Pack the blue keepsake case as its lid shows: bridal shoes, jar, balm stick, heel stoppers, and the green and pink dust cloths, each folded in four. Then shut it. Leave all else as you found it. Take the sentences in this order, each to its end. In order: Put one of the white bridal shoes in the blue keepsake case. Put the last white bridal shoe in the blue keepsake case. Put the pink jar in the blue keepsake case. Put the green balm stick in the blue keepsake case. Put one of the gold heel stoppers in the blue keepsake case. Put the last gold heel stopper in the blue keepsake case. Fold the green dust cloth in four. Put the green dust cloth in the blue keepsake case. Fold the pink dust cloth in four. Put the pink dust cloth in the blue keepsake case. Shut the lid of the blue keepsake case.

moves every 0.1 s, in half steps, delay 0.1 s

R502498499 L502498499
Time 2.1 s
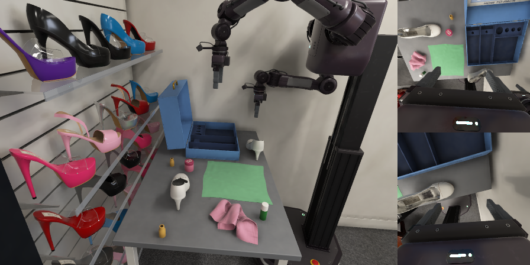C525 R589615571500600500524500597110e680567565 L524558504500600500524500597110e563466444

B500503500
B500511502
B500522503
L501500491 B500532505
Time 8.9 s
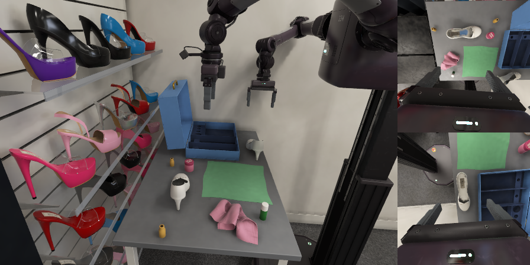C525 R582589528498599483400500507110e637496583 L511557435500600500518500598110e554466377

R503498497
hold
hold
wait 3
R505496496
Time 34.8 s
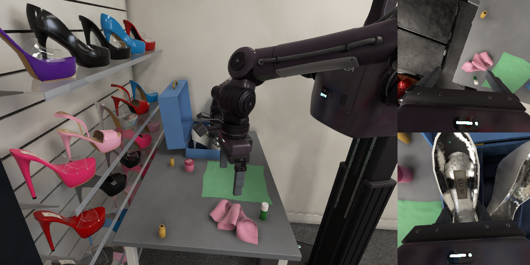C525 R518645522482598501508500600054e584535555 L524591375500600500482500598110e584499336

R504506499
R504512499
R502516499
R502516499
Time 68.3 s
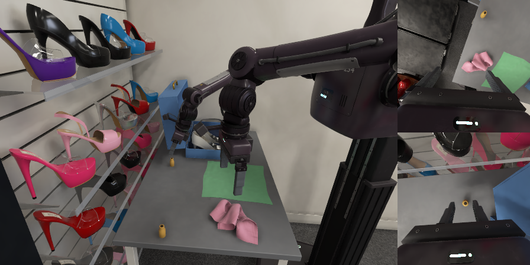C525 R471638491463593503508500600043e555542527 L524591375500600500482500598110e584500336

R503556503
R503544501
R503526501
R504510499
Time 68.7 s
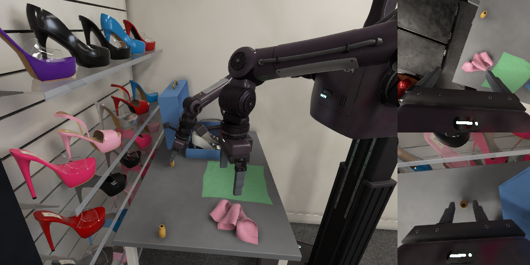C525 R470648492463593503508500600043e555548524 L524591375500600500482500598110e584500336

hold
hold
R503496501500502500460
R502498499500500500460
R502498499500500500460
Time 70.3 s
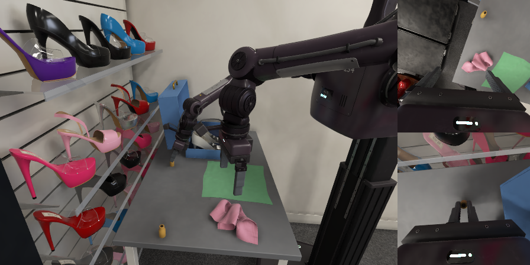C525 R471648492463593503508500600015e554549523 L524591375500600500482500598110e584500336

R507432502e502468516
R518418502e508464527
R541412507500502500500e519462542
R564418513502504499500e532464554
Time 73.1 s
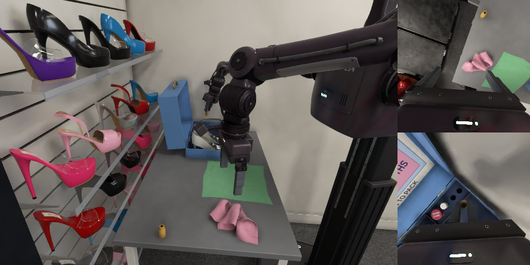C525 R515621597475593528575500567015e603530563 L524591375500600500482500598110e584500336

R449560518e406524463
R462538512501502502500
R484520504
hold
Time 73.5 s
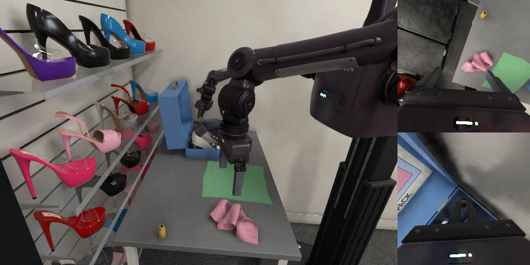C525 R505634602476593528576500565015e586535556 L523591375500600500482500598110e584500336

R504496499
hold
R501500497
R501508497
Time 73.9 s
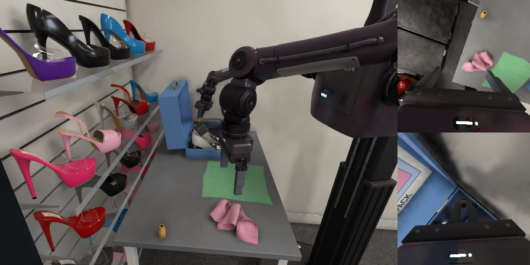C525 R505634602476593529576500565015e584536556 L524591375500600500482500598110e584500336

R504518499501500502500
R504522499
R504520499
R504512499
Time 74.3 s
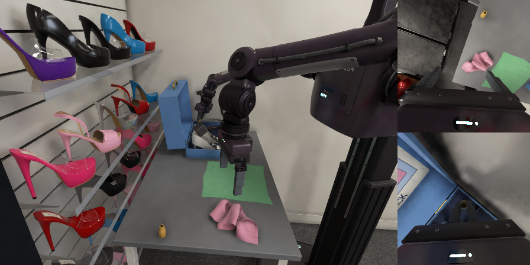C525 R505638602475593529576500565015e583537555 L524591375500600500482500598110e584500336

R503506497
R503508497
R503514497
R503522497
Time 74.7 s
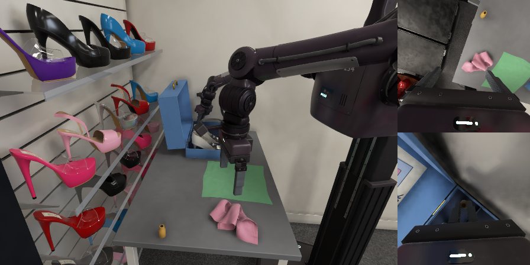C525 R505641602475593529576500565015e582539554 L524591375500600500482500598110e584500336

R504526499
R502522499
R502514499
R503506497
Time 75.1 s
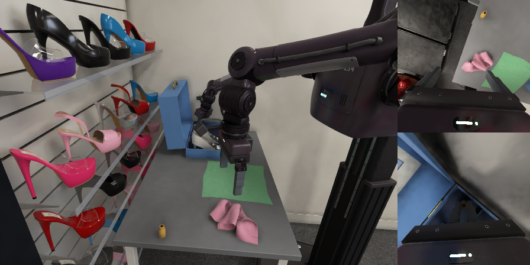C525 R505647602475593529576500565015e580542552 L524591375500600500482500598110e584500336

hold
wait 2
R504496499
R505496496
hold
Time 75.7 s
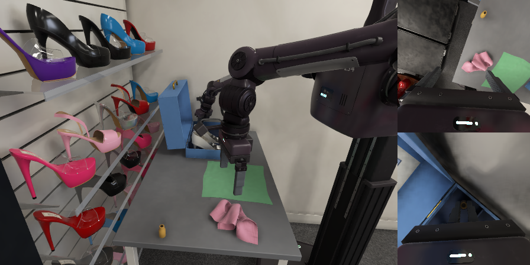C525 R505647602475593529576500565015e579543552 L524591375500600500482500598110e584500336

hold
hold
R504496499500500500510
R504496499500500500508
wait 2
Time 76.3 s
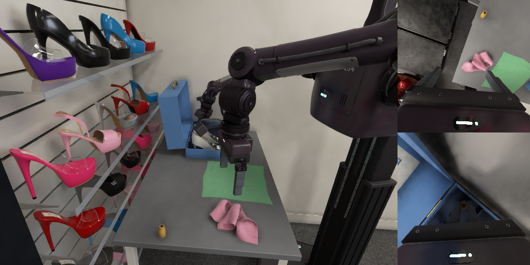C525 R505647602475593529576500565015e580543552 L524591375500600500482500598110e584500336

hold
hold
R501488497
R501470497
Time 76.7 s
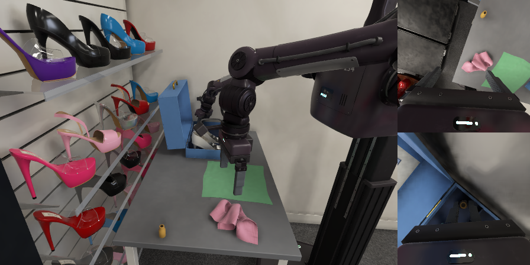C525 R505647602475593529576500565023e580543552 L524591375500600500482500598110e584500336

R505450490500498500500
R509432478500496500500
R514428455501492502500
R520434431500488500500
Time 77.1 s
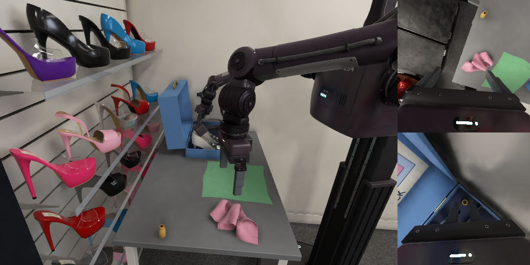C525 R506638600475593528575500566023e585537556 L524591375500600500482500598110e584500336

R523440415500486500500
R521442410500484500500
R521444410500484500500
R516450409499484498500
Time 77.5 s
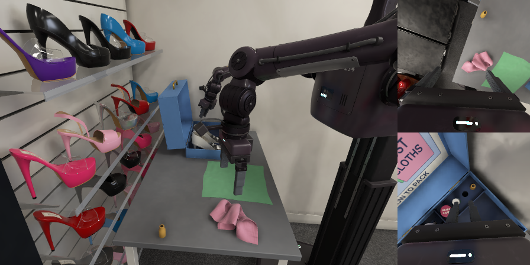C525 R510624583472592526568500573023e599531562 L524591375500600500482500598110e584500336

R511458407499484498519
R506466402500482500500
R499476401500482500500
R493484398499482498500
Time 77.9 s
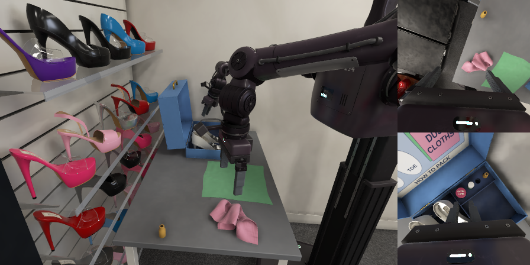C525 R512615563469592522558500581023e604530563 L524591375500600500482500598110e584500336

R488492396499482498500
R486496395500480500500
R483498393498480501500
R483498393500482500500e441500478 Le497502503
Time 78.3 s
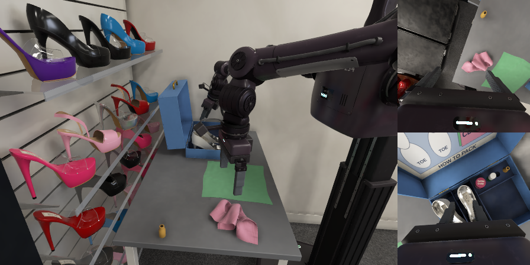C525 R509613540466592518546500589042e597531561 L524591375500600500482500598110e584500336

R485498393500480500500
R483496393500480500500
R485500393499480498500
R483498393500480500500
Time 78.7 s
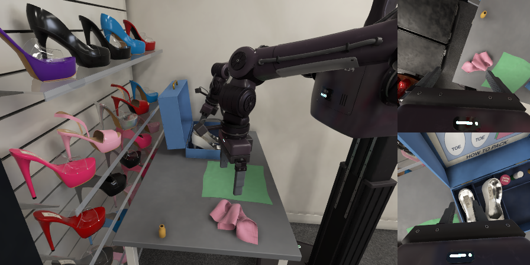C525 R505613517464593513532500595042e585531556 L524591375500600500482500598110e584500336

R484498395500482500500
R486498395500482500500e432500452
R485498393498480501500e436496446
R485498393500480500500
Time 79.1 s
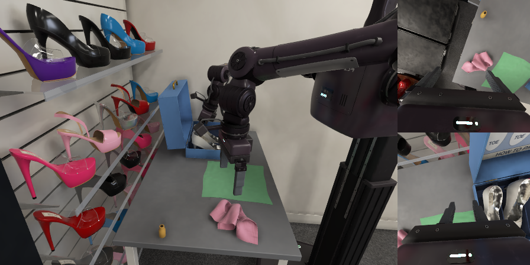C525 R501613494463593507518499598042e571532547 L524591375500600500482500598110e584500336

R483500393500480500500
R482502396500480500500
R479508399500482500500
R474516403498482501500
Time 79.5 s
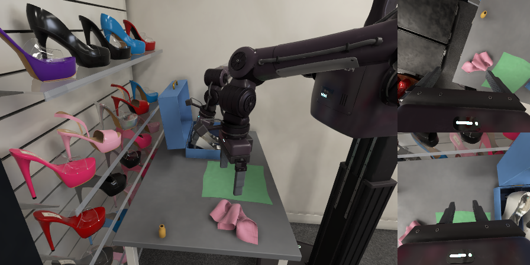C525 R497613471463593502503500600042e558533533 L524591375500600500482500598110e584500336

R468526410498482501500e460512425
R463534415500484500500e463512420
R460540417501484502500e468522411
R457544420501484502500e475524413
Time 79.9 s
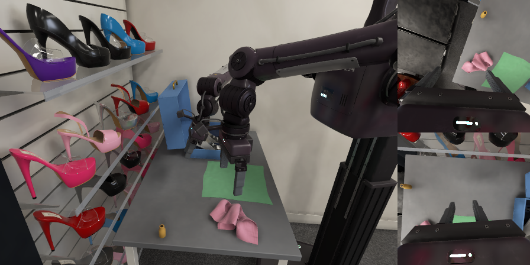C525 R489619451463593497490500600042e549536517 L524591375500600500482500598110e584500336

R455546421498486501500e482526407
R455548421498486501500e487528398
R461542433501486502500
R469530449501490502500
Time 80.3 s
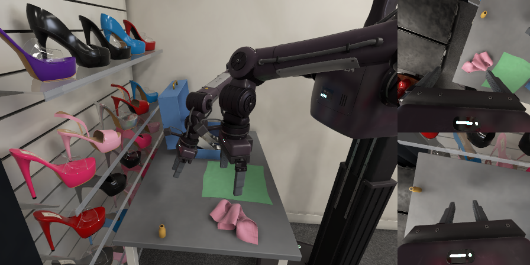C525 R479630433464593492479500598042e545541497 L524591375500600500482500598110e584500336

R483518470498494501500
hold
R501500504
hold
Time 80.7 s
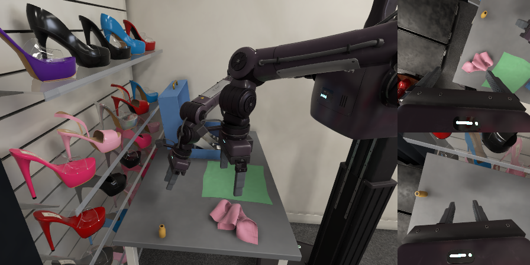C525 R474635425464593490473500596042e545544486 L524591375500600500482500598110e584500336

hold
R503498501
hold
R501498504
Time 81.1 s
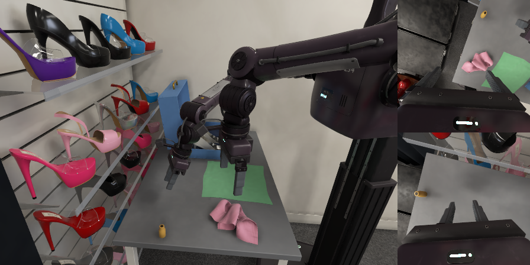C525 R474635425464593490474500596042e545544486 L524591375500600500482500598110e584500336

hold
hold
hold
B501502505
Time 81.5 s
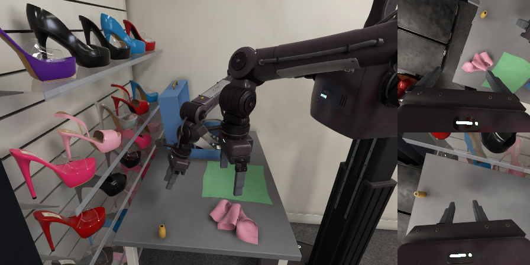C525 R474635425464593490474500596042e545544486 L524591375500600500482500598110e584500336

B506507519
R504500499 B511513537
B514518549
B515519551
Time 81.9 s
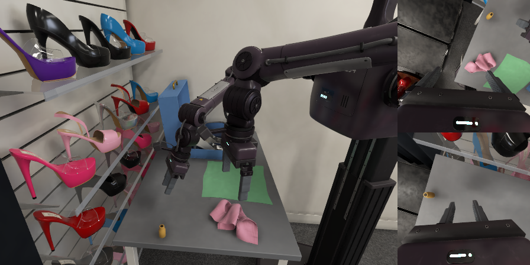C525 R473635414464593487468501595042e541544477 L526591367500600499477501597110e588500330

B513515541
B507508522
hold
hold
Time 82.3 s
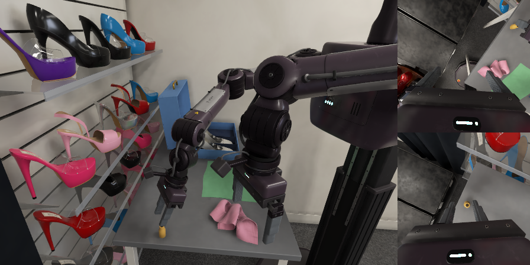C525 R474636382466593485457499590042e533544457 L531592341500600501465499594110e598500316

hold
hold
hold
hold
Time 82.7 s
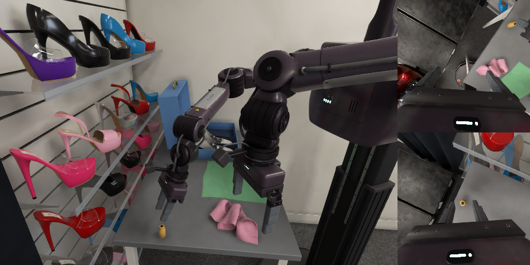C525 R474635387466593484458501591042e533544458 L531591346500600500465500594110e598500317

hold
hold
hold
R502500506
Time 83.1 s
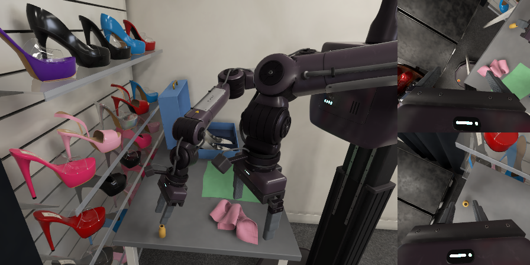C525 R474635385466593484457500590042e533544457 L531591344500600500465500594110e598500316

R504514505
R505532507
R503548508
R503554508
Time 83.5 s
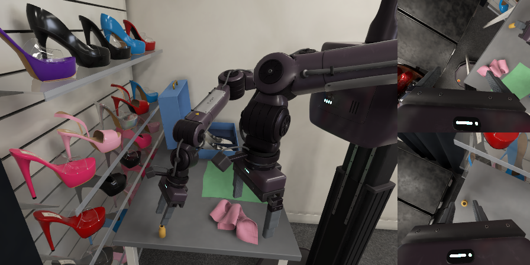C525 R474639386466593484457500590042e533546457 L531591344500600500465500594110e598500317

R504542505
R503524503
R503510503
hold
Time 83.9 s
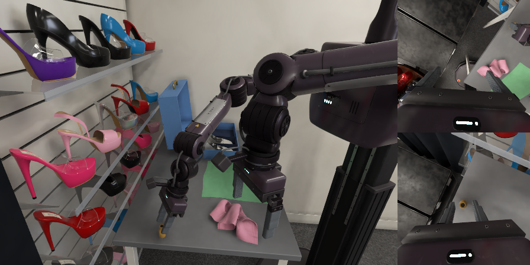C525 R474648387466593484457500590042e535551455 L531591344500600500465500594110e598500317

hold
R503496501500500500460
R503496501500500500460
R503498503500500500460
R503498503
R503498503500500500463
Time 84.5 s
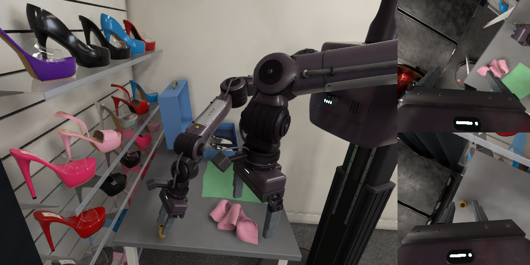C525 R474649387466593484457500590037e536552455 L531591344500600500465500594110e598500317

hold
hold
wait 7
R503498501
hold
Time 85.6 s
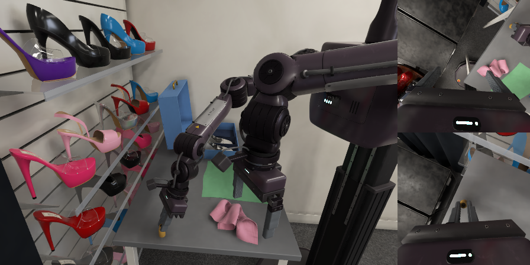C525 R474649387466593484457500590015e536552455 L531591344500600500465500594110e598500317

hold
hold
R503478503
R508456504
R527444511e484468533
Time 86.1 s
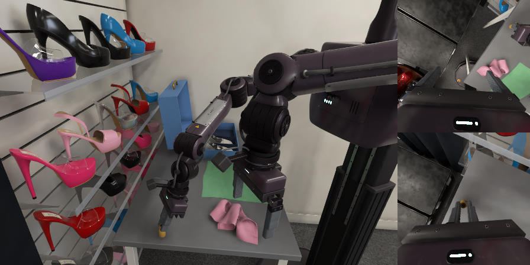C525 R474647387466593484457500590015e535551455 L531591344500600500465500594110e598500317

R550444520e482466551
R564452526
R567464527500500500500
R544480516
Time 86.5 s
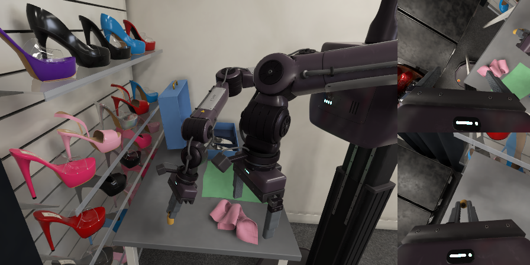C525 R483636390466593484457500590015e532544467 L531591344500600500465500594110e598500317

R515494507
hold
hold
hold
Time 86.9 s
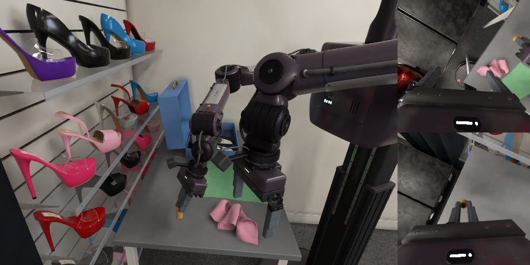C525 R488634392466593484457500590015e531543471 L531591344500600500465500594110e598500317

hold
B500499497
R503498501 B499496487
B497492473
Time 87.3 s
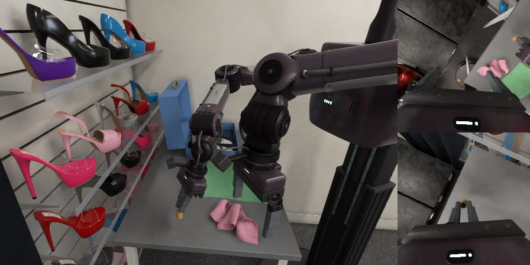C525 R488634392466593484457500591015e531543472 L531591345500600500465500594110e597500317

B495487459
B493483447
B492480437
B491478431
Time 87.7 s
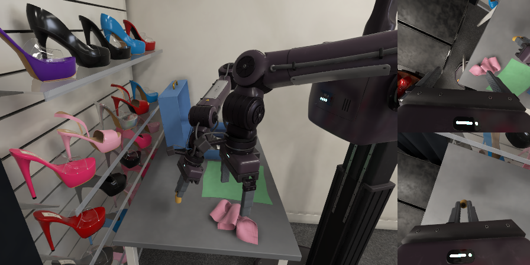C525 R485634415464593488468500595015e537543490 L522591363500600500476500597110e585500328

B490478429
B490478428
B491479431
B492481437
